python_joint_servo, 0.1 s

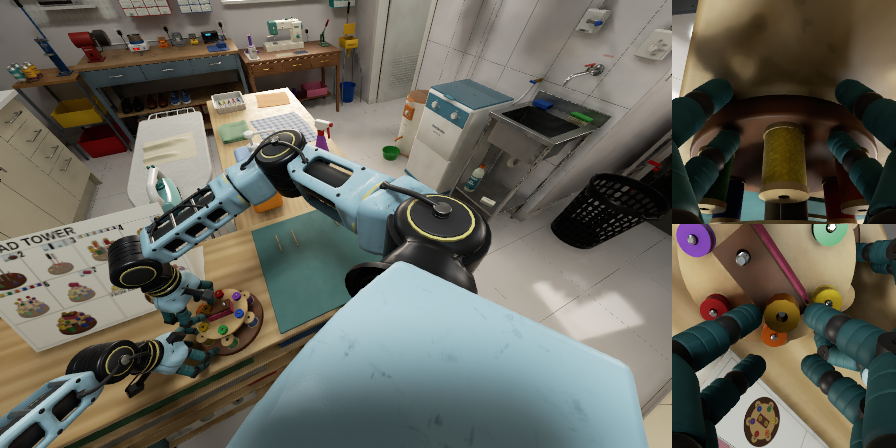R joints 84 22 -104 87 85 -73 -44, 476 -61 132, 0 0 -100, -34 94 0, 23, tips 18 -20 131, 19 19 131, -19 19 131, -19 -20 131. L joints 76 19 -116 77 -81 41 47, 457 6 26, -4 -35 -94, 99 -11 0, 60, tips 19 38 131, 19 -38 131, -19 -37 131, -19 38 131. Torso joints 888. Base. Head -60 50. Camera 91 -66 684, 32 -55 -77, -86 -51 0
right.servo_j([1.465, 0.392, -1.816, 1.521, 1.484, -1.282, -0.759])
right.gripper.move(0.023)
right.move_thumb(0.018, -0.020, 0.131)
right.move_index(0.019, 0.019, 0.131)
right.move_middle(-0.019, 0.019, 0.131)
right.move_ring(-0.019, -0.020, 0.131)
left.servo_j([1.327, 0.323, -2.032, 1.344, -1.411, 0.714, 0.816])
left.gripper.move(0.060)
left.move_thumb(0.019, 0.038, 0.131)
left.move_index(0.019, -0.038, 0.131)
left.move_middle(-0.019, -0.037, 0.131)
left.move_ring(-0.019, 0.038, 0.131)
torso.move(0.888)
base.move(0.000, 0.000, 0.000)
head.move(-1.041, 0.881)

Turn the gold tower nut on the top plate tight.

right.servo_j([1.467, 0.395, -1.814, 1.520, 1.487, -1.284, -0.782])
right.gripper.move(0.022)
right.move_thumb(0.018, -0.018, 0.131)
right.move_index(0.019, 0.017, 0.131)
right.move_middle(-0.019, 0.017, 0.131)
right.move_ring(-0.019, -0.018, 0.131)
left.servo_j([1.319, 0.309, -2.040, 1.327, -1.420, 0.711, 0.823])
left.move_middle(-0.019, -0.040, 0.132)
left.move_ring(-0.019, 0.043, 0.131)
head.move(-1.040, 0.881)
